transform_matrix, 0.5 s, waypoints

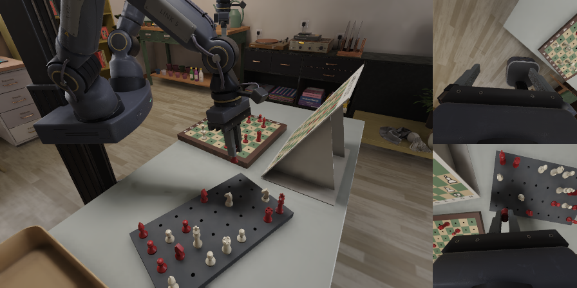R 523 -406 145, 14 -11 -98, -60 -80 0, 14. L 504 308 289, 0 0 -100, 0 -100 0, 110. Base. Camera 492 -877 468, -3 84 -55, 100 2 -2
right matrix: 0.789 -0.598 0.140 0.523 -0.588 -0.802 -0.106 -0.406 0.176 0.002 -0.984 0.145; gripper: 0.014
left matrix: 1.000 0.000 -0.002 0.504 0.000 -1.000 0.001 0.308 -0.002 -0.001 -1.000 0.289; gripper: 0.110
base: 0.000 0.000 0.000

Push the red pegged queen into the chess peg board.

right matrix: 0.790 -0.597 0.141 0.595 -0.587 -0.803 -0.104 -0.216 0.175 -0.001 -0.985 0.137; gripper: 0.000
left matrix: 1.000 0.000 -0.001 0.504 0.000 -1.000 0.000 0.309 -0.001 0.000 -1.000 0.289
